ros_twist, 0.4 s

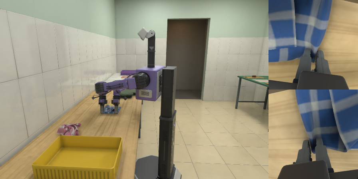R 365 48 21, -7 26 -96, 28 -92 -26, 14. L 496 86 19, -7 25 -96, -28 92 26, 13. Base. Camera -349 1407 616, 35 -90 -24, -93 -36 -1

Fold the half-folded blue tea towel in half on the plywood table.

right_twist: {linear: {x: -0.001, y: 0.001, z: 0.010}, angular: {x: -0.22, y: -0.07, z: 0.00}}
right_gripper: {position: 0.013}
left_twist: {linear: {x: 0.003, y: -0.001, z: 0.008}, angular: {x: -0.20, y: -0.06, z: 0.00}}
left_gripper: {position: 0.010}
cmd_vel: {linear: {x: 0.000, y: 0.000}, angular: {z: 0.000}}
